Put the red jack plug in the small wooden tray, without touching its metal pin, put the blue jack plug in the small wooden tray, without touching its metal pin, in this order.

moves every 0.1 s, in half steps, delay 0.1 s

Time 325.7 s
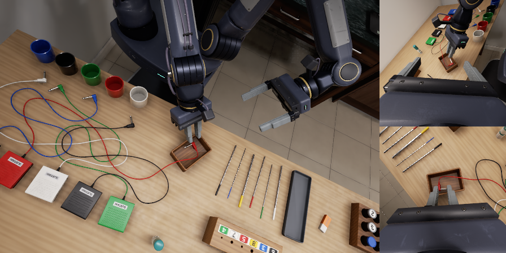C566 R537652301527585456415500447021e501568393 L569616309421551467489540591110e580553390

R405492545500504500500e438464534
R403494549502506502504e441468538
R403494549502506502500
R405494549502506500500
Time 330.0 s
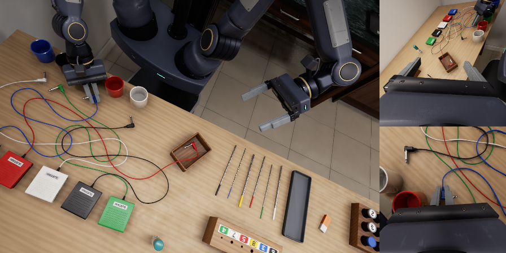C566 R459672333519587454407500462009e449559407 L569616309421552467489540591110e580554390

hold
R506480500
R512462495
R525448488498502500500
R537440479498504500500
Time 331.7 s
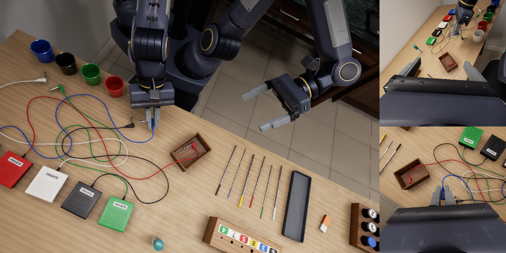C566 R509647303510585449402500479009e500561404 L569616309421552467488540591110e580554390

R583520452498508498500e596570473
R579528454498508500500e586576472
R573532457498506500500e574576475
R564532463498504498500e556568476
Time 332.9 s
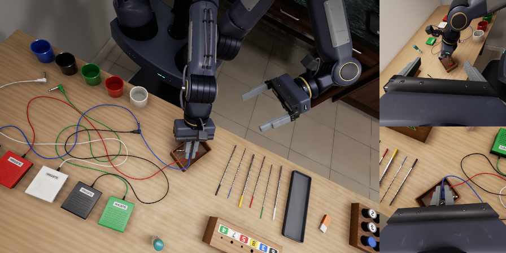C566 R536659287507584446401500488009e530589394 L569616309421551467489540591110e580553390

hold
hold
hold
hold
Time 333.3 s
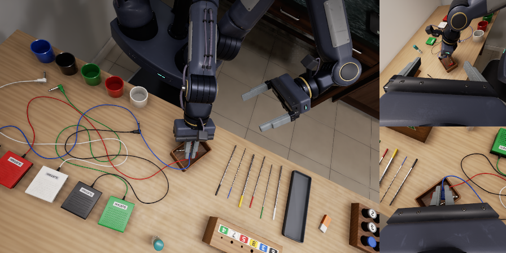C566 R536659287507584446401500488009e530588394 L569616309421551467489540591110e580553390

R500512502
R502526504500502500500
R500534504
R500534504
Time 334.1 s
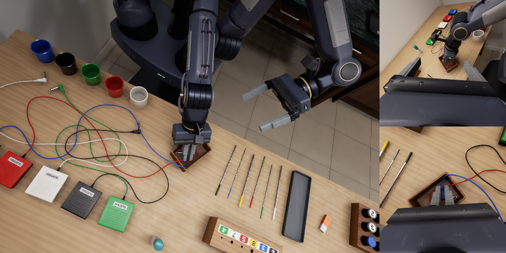C566 R537669287506584446401500489009e531592392 L569616309421551467488540591110e580553390

R498508502498500500508
hold
R500498502500500500500
hold
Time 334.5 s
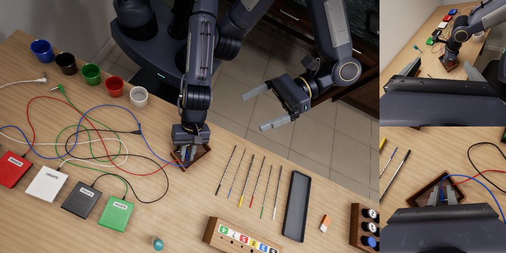C566 R537671287506584446401500489019e532593392 L569616309421551467488540591110e580553390

hold
hold
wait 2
R498482502
R498464502
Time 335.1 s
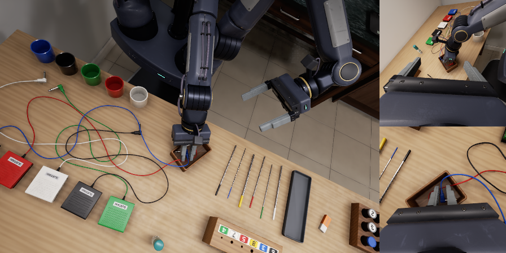C566 R537671287506584446401500489017e532593392 L569616309421551467489540591110e580553390

R498444502
R496428504500500500540e497482516
R485416511500500500540e492470525
R467416522500500500540e482456529
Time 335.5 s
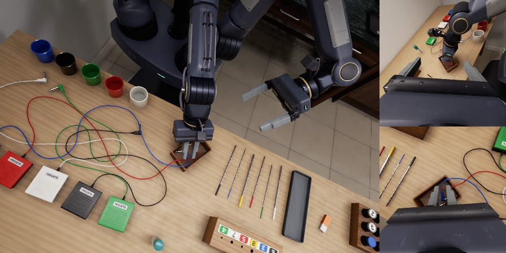C566 R536660287506584446401500489017e531589394 L569616309421551467488540591110e580553390

R450426532500500500537e474448532
R444442536e474452534
R450458534
R460470525
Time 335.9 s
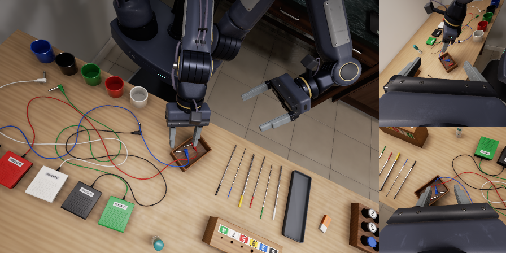C566 R527645293506584446401500488057e526579401 L569616309421551467489540591110e580553390

R477484514
hold
hold
R500498502
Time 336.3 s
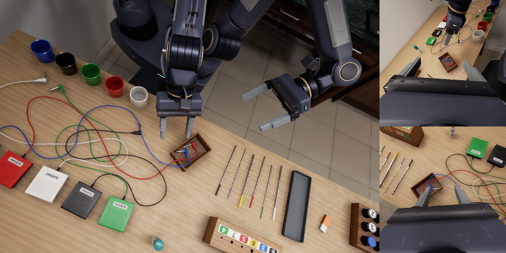C566 R522641296506584446401500488060e523575404 L569616309421551467489540591110e580553390

hold
hold
hold
hold
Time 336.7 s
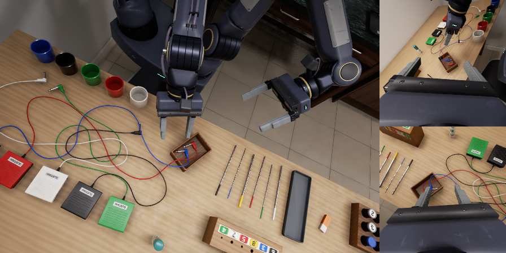C566 R522641296506584446401500488060e523575404 L569616309421551467489540591110e580553390

hold
hold
hold
hold
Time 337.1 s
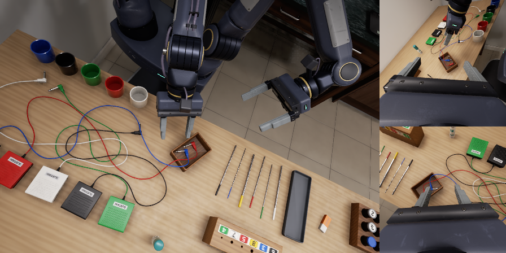C566 R522641296506584446401500488060e523575404 L569616309421551467489540591110e580553390

done
